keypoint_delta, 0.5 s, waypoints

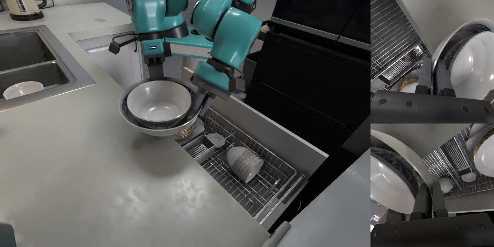R -64 286 496, 15 95 -29, -18 31 93, 7. L 50 299 386, -40 86 -33, -92 -40 7, 8. Camera 708, 4 68 74, 100 -6 0

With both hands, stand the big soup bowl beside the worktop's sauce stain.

R391503472497502508498498496 L393500474505498494489493496
